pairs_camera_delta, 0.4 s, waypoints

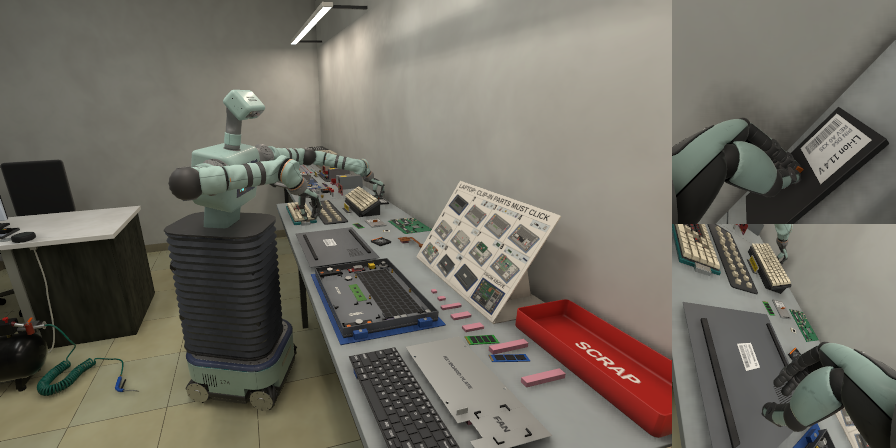R -90 -27 1248, 3 95 33, 71 -25 66, 20, tips 13 23 104, 17 56 105, 3 55 105. L 236 -151 2015, 5 94 33, -96 13 -23, 0, tips 13 -34 104, 18 -42 105, 7 -43 104. Base. Camera 534, -3 -95 -32

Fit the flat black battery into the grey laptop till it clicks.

R: position x=-1 y=-1 z=+0 grip=-1 thumb thumb_x=+0 thumb_y=+0 thumb_z=+0 index index_x=+0 index_y=+0 index_z=+0 middle middle_x=+0 middle_y=+0 middle_z=+0 | L: position x=-32 y=-71 z=-18 rotation rx=+0.7 ry=+0.9 rz=-2.8 thumb thumb_x=+5 thumb_y=-33 thumb_z=-21 index index_x=-3 index_y=+23 index_z=-14 middle middle_x=-3 middle_y=+10 middle_z=-7 | base forward=+0 left=+0 turn_left=+0.0
